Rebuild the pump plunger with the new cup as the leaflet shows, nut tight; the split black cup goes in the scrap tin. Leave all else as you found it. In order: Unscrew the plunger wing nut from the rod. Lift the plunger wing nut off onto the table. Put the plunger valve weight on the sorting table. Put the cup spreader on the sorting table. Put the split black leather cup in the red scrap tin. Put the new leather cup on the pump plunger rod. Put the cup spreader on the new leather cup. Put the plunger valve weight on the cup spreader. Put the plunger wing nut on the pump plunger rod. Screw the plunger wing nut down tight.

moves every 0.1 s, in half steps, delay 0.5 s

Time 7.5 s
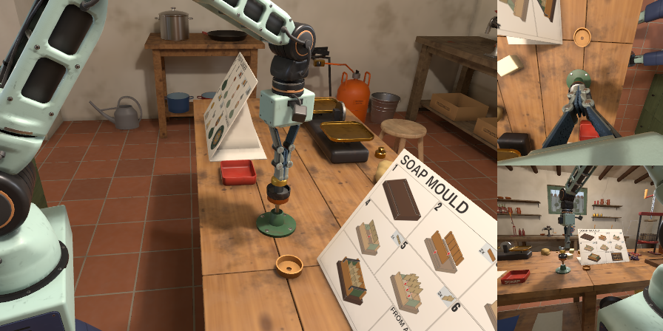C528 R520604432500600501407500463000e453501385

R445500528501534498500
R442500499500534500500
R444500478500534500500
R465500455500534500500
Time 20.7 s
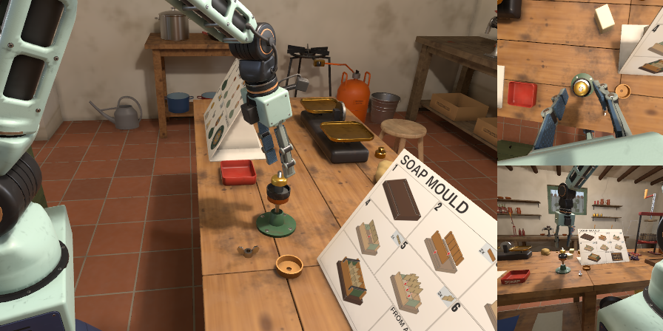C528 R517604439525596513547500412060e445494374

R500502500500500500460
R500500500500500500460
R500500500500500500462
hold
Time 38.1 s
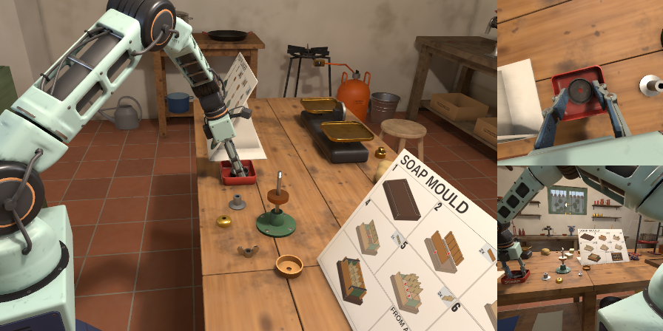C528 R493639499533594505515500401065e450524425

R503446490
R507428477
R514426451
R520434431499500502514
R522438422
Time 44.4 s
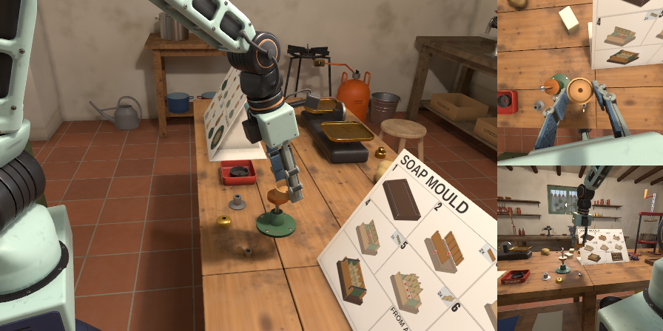C528 R518596420528595511539500408055e434489366

R500530518
R499526506
R500516500
hold
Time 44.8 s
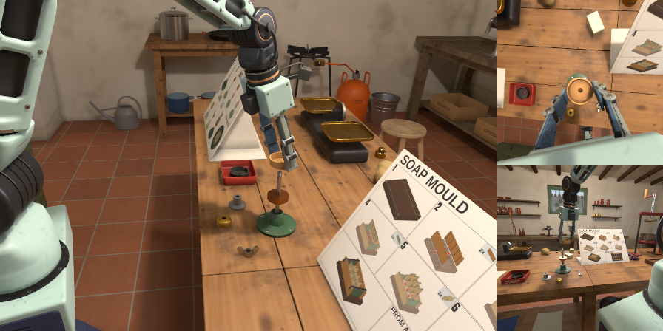C528 R517595436526596513547500412055e440492372

hold
R500500500
hold
hold
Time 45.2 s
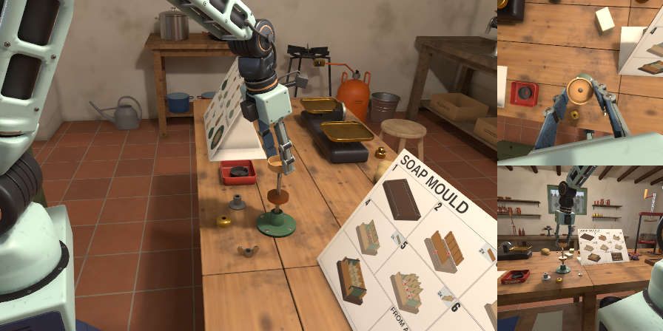C528 R516600438526595515548500412055e443493373

hold
R500506500
R502512501
R502514501
R500516500
R500528500
R499538502
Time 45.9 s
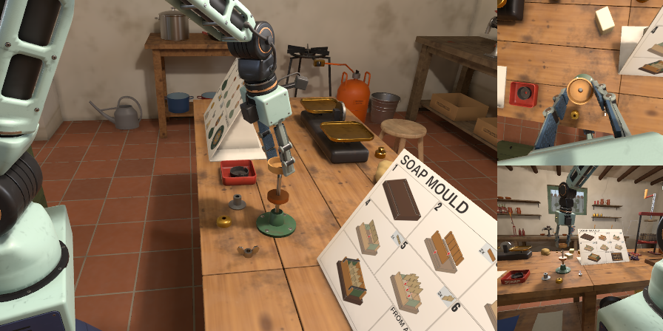C528 R516600438526595515547500412055e443493373

R499546502
R500546500
R501538498
R500528500
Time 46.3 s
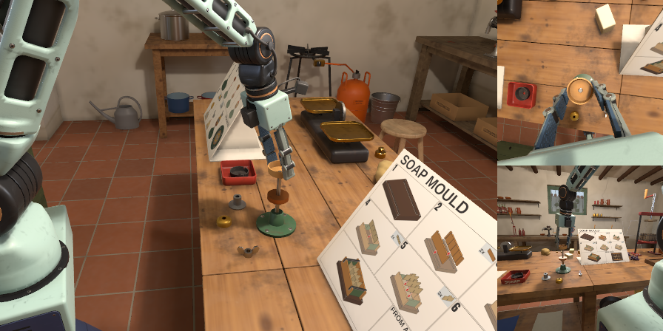C528 R517605438526596514547500412055e445494374

R500518500
R500512500
R500506500
hold
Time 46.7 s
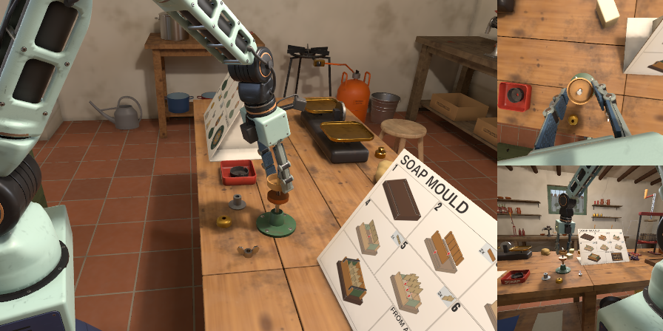C528 R517614439526596514548501412055e450497376

hold
R500500500498500499514
hold
hold
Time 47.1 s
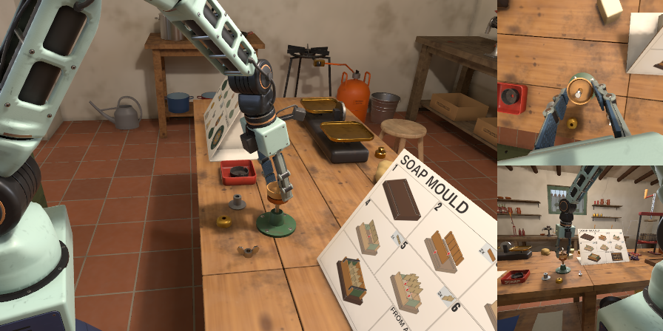C528 R517618439526595515548501412055e451498377

hold
hold
hold
R500492500
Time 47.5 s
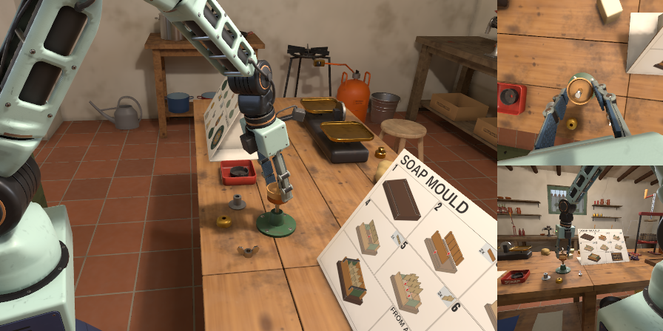C528 R517618439526596514548500412069e451498377

R500478500
R500458500
R499436502
R493428505502498501500
R484436514
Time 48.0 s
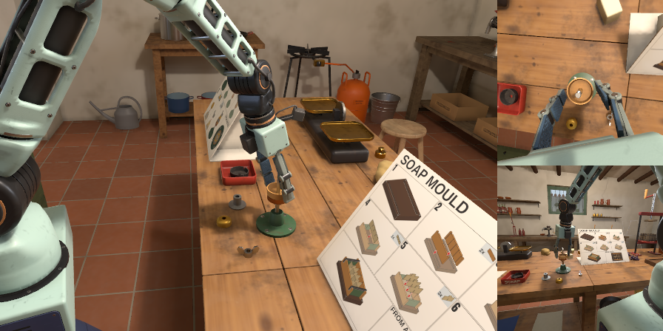C528 R517616439526596514547500412069e450498377

R468456528500494500500
R446478549500490500500
R432506557500486500475
R432530557500486500500
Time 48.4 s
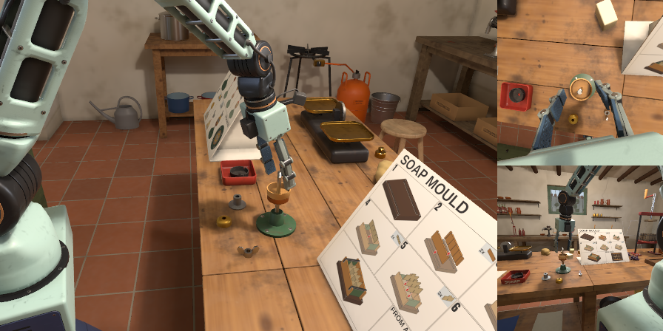C528 R516605439526595514548500412069e445494374

R441558549500486500500
R455582540500484500500
R468592528500484500500
R473590522500486500500
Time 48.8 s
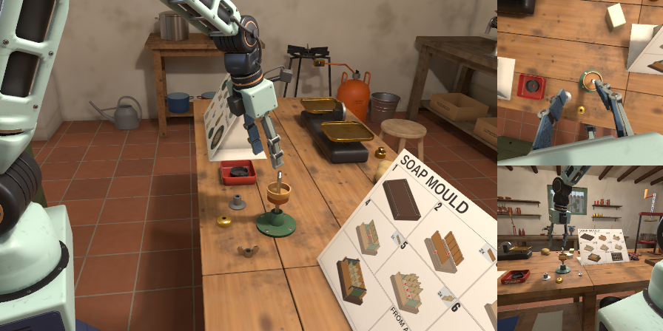C528 R504600449525595517555500416066e439492375

R480574517502490501500
R488552510
R495536502501498498500
R497522501
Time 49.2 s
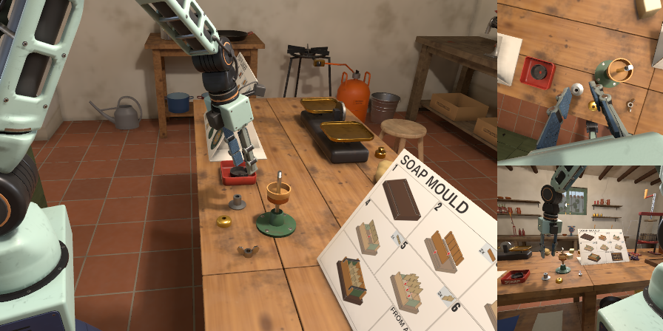C528 R494618458523595519564500423044e445496383

R500510500
R503504499
hold
R500500500
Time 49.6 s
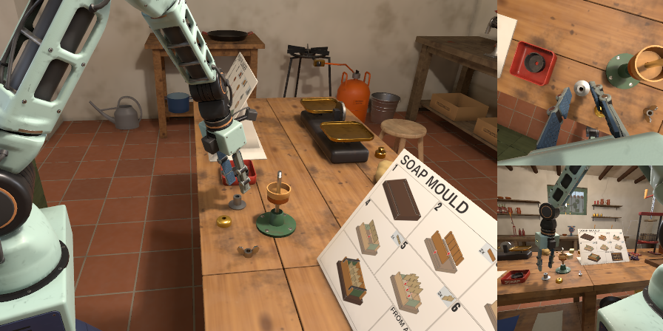C528 R492629459523595520567500426044e449500389

hold
hold
hold
R500510500
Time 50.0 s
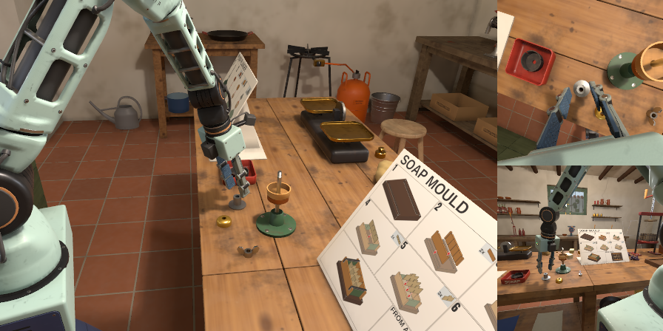C528 R492630459523595520567500426044e450500390

R500522500
R500528500
R497526501
R500520500
R500512500500500500460
R501506498500500500460
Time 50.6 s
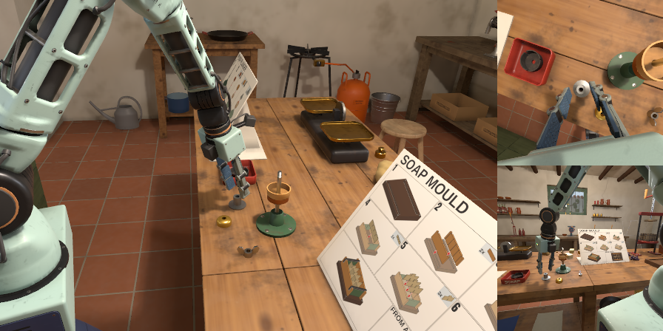C528 R492632459523595520567500426044e450501391

R500502500500500500460
R500500500500500500466
hold
hold
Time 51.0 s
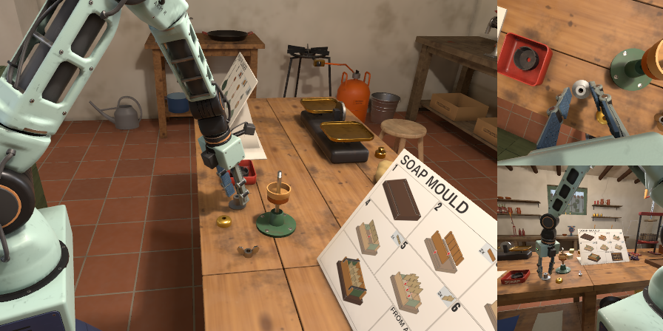C528 R492637459523595520567500426039e451503394

hold
hold
R500484500
R500466500
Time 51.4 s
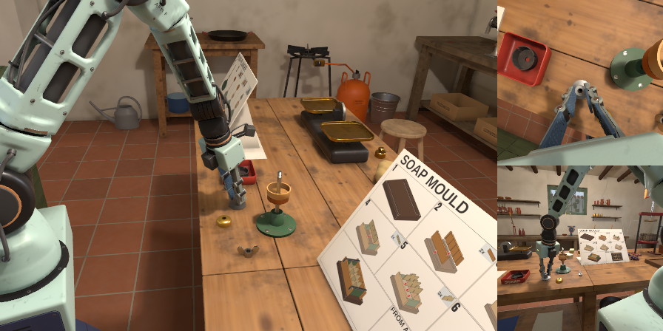C528 R492637459523595520567500426021e451503394

R502438496500502500500
R507414495500504500500
R513400489499506502500
R517396484499510502500
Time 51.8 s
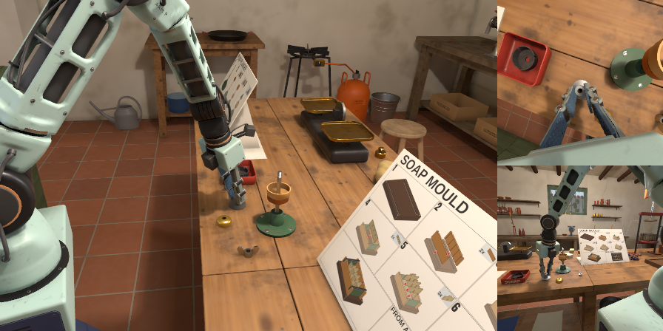C528 R492636460523595520567500426021e451502393

R521398481500512500500
R523398481500512500500
R533410474500512500500
R543426464500514500500
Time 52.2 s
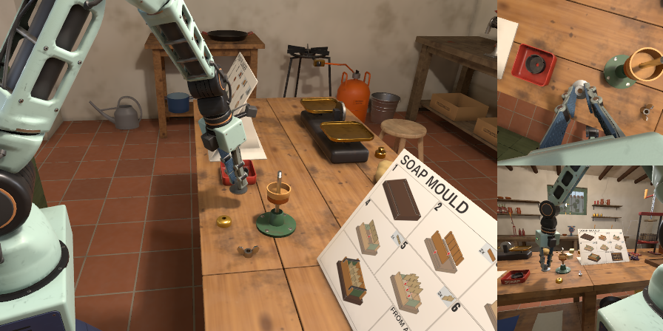C528 R494616457523595519564500423021e446496384

R559452451500514500500
R569476443500512500500
R565498448500510500500
R551512458500508500500
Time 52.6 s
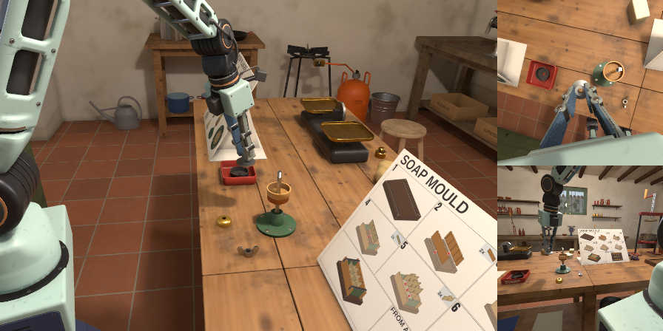C528 R500595452525595517556500417021e437491376

R528522476
R513528489
R504524497
R500516500500502500500
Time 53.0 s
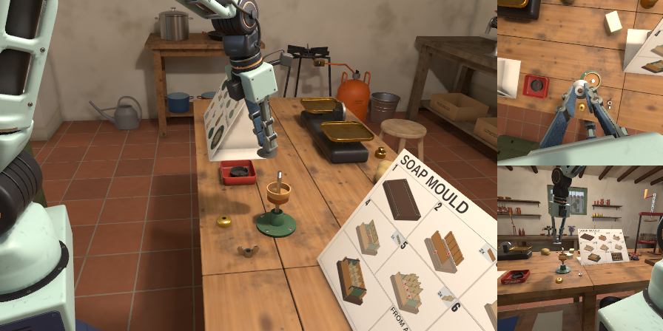C528 R513591442526595515550500413021e438491372

R500506500
hold
hold
hold
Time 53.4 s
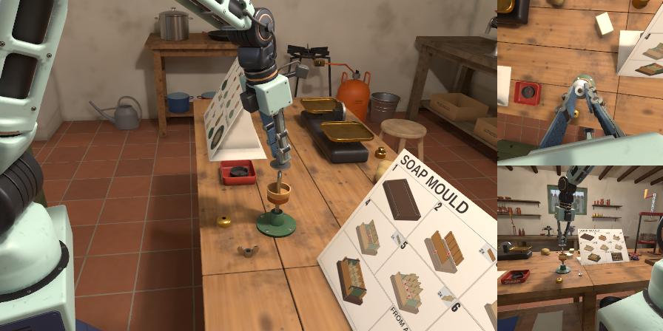C528 R517597439526595515548500412021e442492372

hold
R498506499
R499512497
R501518498
R500524500
R500538500
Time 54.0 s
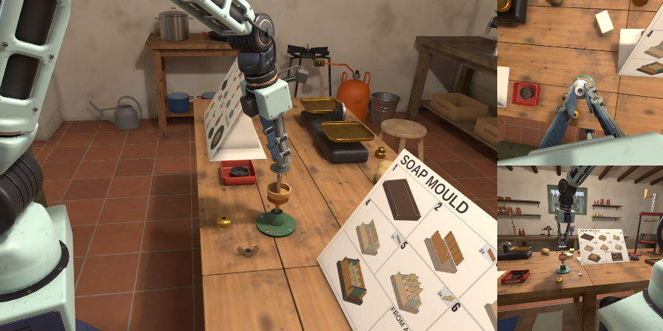C528 R517597439526595515548500412021e442493372

R498550499
R500548500
R500538500
R500526500
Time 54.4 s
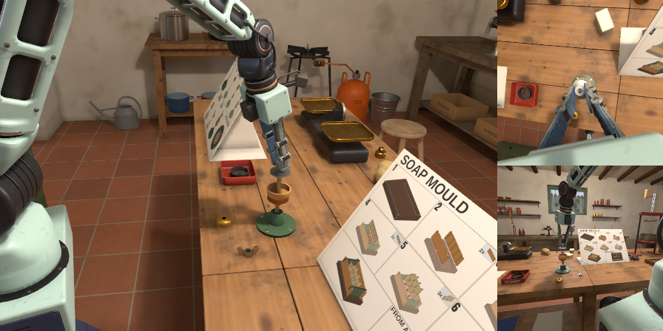C528 R517602438526595514547500412021e444493372

R500516500
R500506500
hold
hold
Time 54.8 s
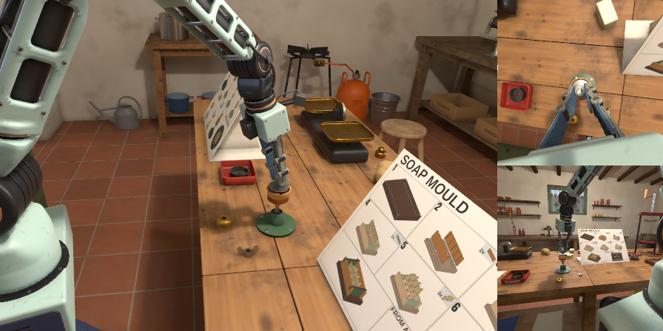C528 R516612438526595514548500412021e448496374

R500500500500500500513
hold
hold
hold
R500498500
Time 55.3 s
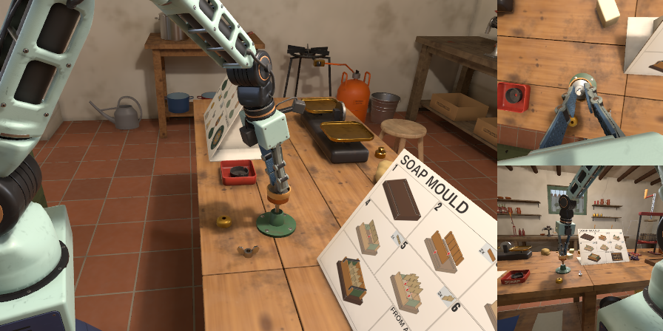C528 R516613438526595515548500412021e449496375

R500486500
R498470499
R496450498e469484495
R491438500e461480493
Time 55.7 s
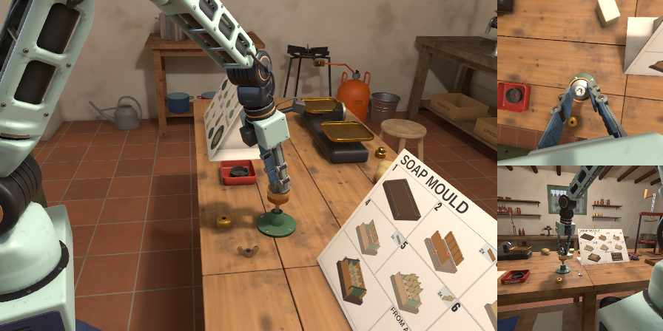C528 R517613438526595515548500412034e449496375

R471446503500496500500
R447468502500494500500
R424492504499492502500
R411512504497492501526
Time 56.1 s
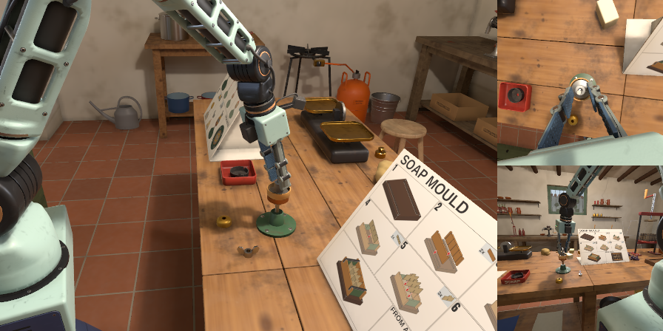C528 R516609438526595514548500412034e445494374

R417540504499490502500
R433566504499490502500
R452586502499490502500
R461596502499490502500
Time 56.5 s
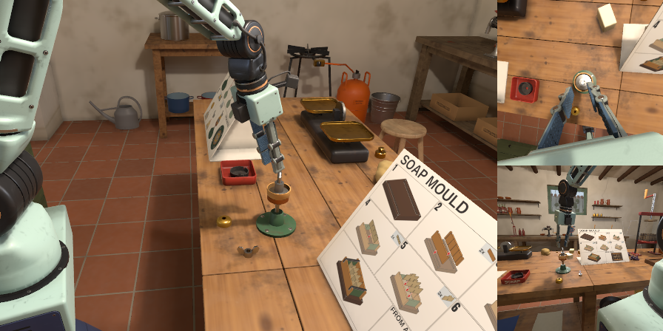C528 R508599439526595516550500414034e434490372

R466592501499492502500
R470580501499492502500
R479560501
R491540500500498500500
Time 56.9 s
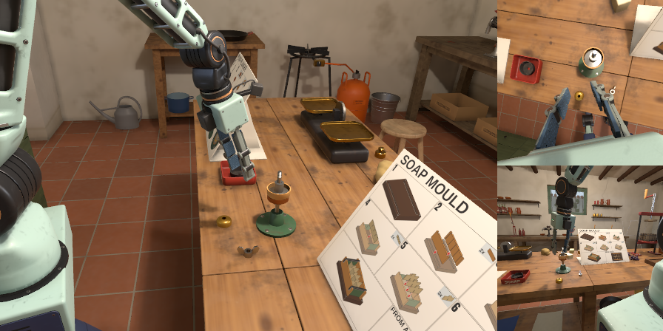C528 R492609439525595516556500417060e432489374

R497524501
R500516500
hold
hold
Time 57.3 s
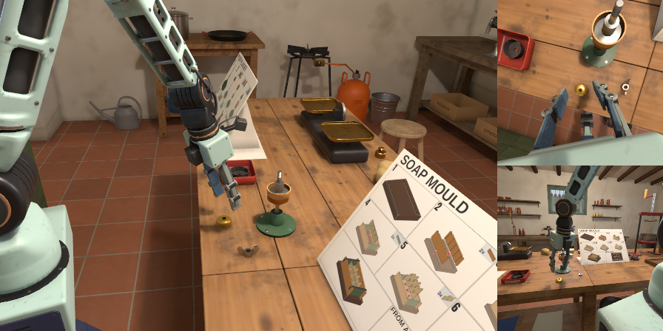C528 R484630440523596517562500421060e440493381

hold
R500500500
hold
hold
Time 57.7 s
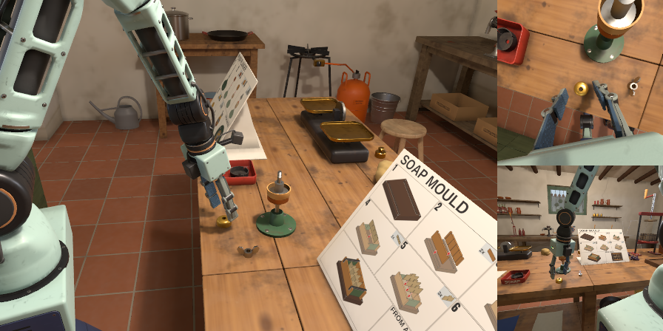C528 R484634440523596517562500421060e442494384

R500510500
R500522500
R499528502
R500526500
R500520500
R500512500500500500460
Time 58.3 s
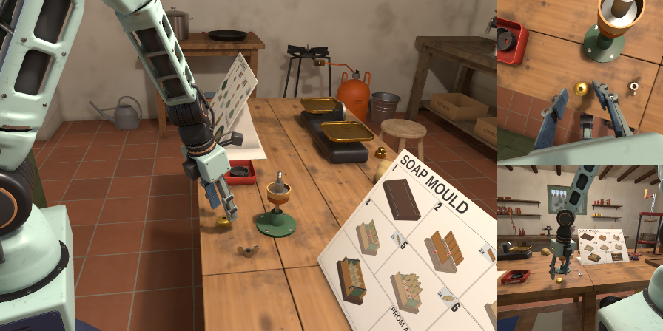C528 R484634440523596517562500421060e442495385

R500504500500500500460
R500502500500500500460
R500500500500500500460
R500500500500500500462
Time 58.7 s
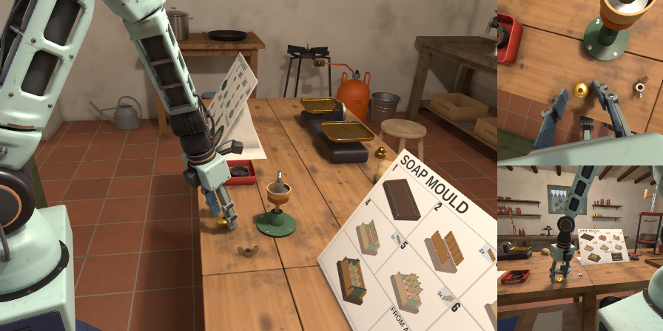C528 R484640440522596517562500421060e444497390

hold
hold
hold
hold
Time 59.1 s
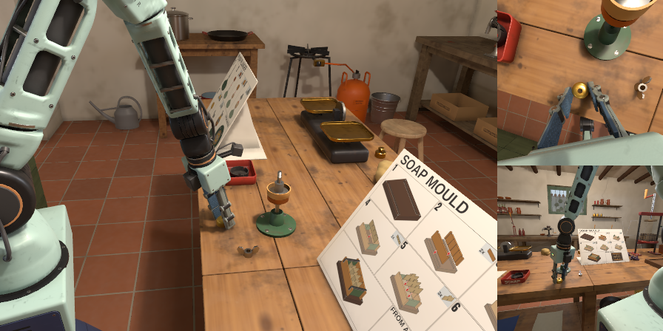C528 R484640440522596518562500421037e444497390

R501486498
R501468498
R504438500
R509416500500502500500
R519400498500506500500
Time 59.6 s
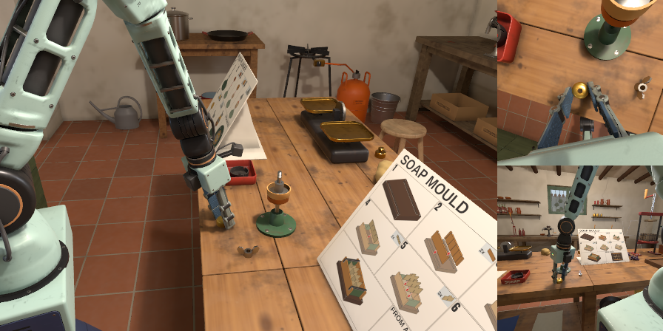C528 R484640440522596518562500421037e444497390

R528398499502508501500
R531398500502508501500
R536398500500508500500
R543408500500508500500
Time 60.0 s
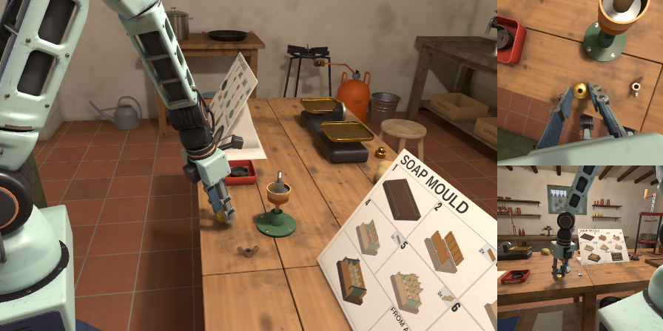C528 R484631440523596517562500421037e440493380

R556424500500510500500
R577450499500510500500
R589476496500510500500
R585498496500508500500
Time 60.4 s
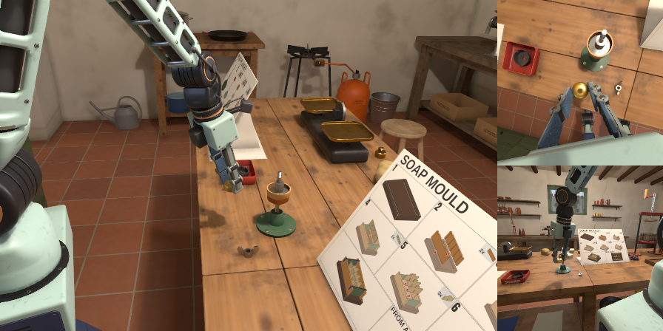C528 R491606439524596516556500417037e430488372

R564510499501506498500
R538520501
R516528499
R505524498
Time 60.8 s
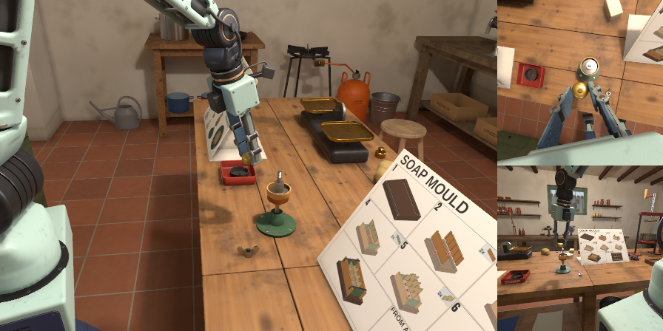C528 R507594439524596514550500413037e435490371

R500516500
hold
hold
hold
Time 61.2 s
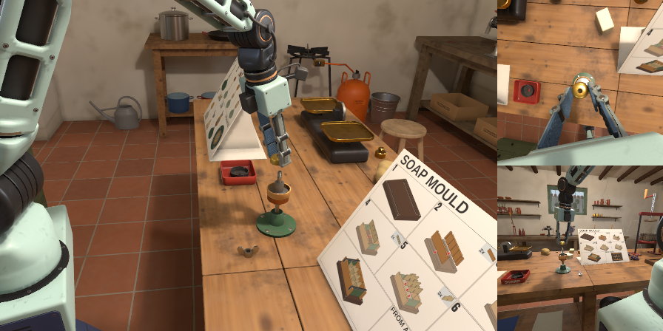C528 R516597439525596514548500412037e444493372

hold
R500500500
hold
hold
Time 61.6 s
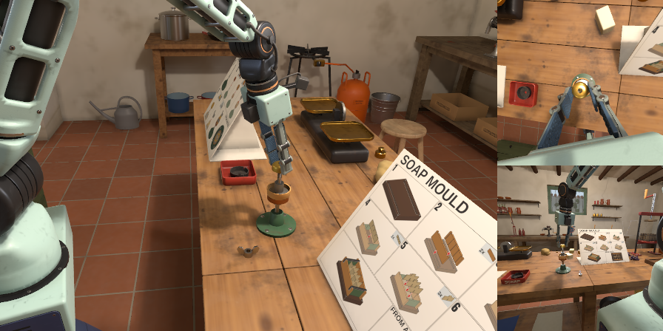C528 R517601439525596514548500412037e445494372

R501506498
R501512498
R500516500
R500520500
R500526500
R500528500
R500522500
R500526500
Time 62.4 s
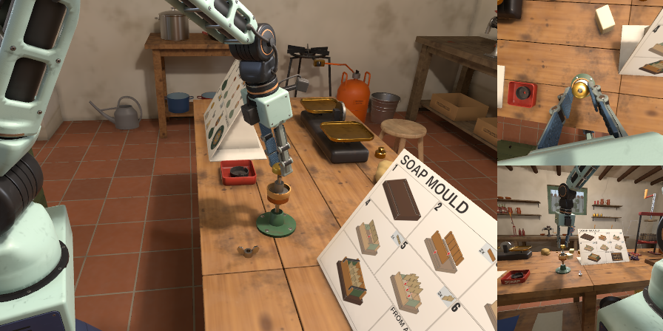C528 R517603438525596514548500412037e446494372

R500528500
hold
hold
R500498500
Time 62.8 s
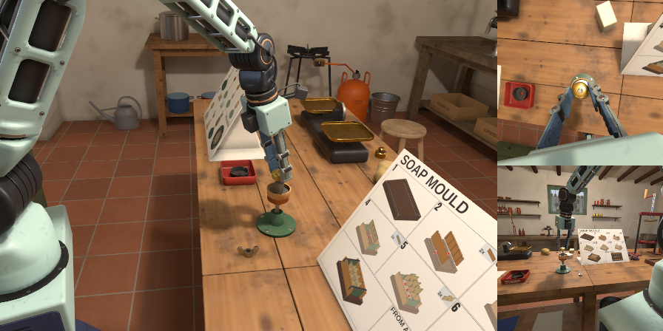C528 R517606438526595515548500412037e447495373

R500480500
R500480500
R500484500
R500490500
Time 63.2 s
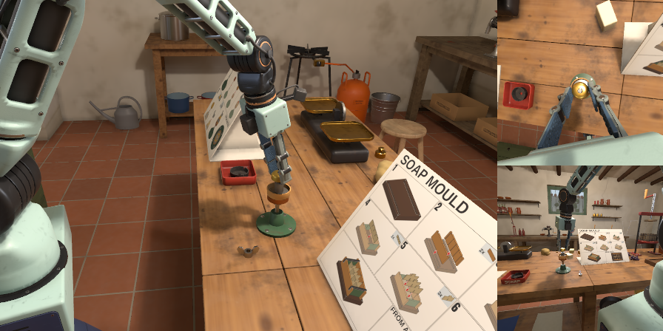C528 R517609439525596514548500412037e448496373

hold
hold
hold
hold
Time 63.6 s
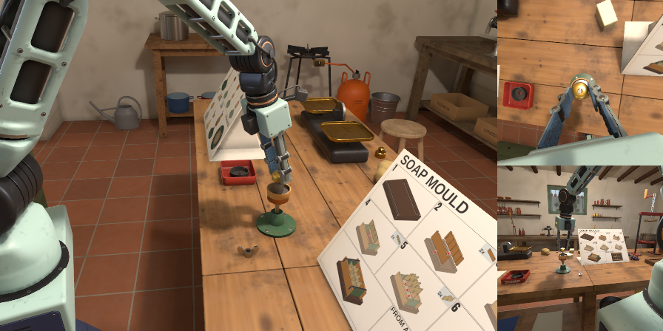C528 R517606438525596514548500412037e447495373

R500502500
R500506500
R500510500
R500512500
R500514500
R500512500
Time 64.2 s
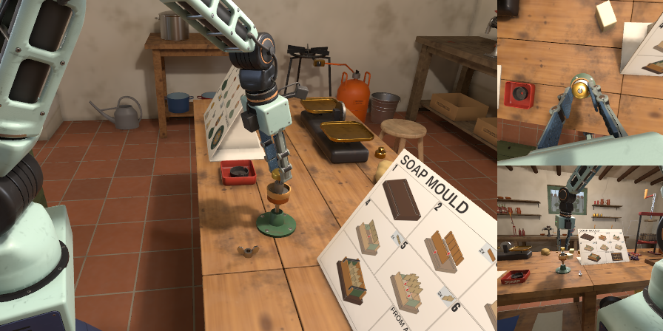C528 R517606438525596514548500412037e447495373

R500508500
R500502500
hold
hold
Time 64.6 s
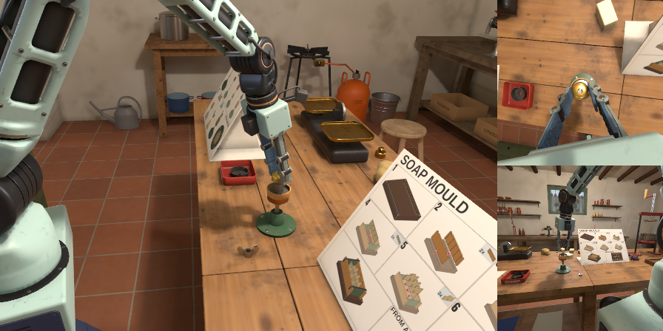C528 R517609439525596514548500412037e448496373

R500500500500500500513
hold
hold
hold
R500492500
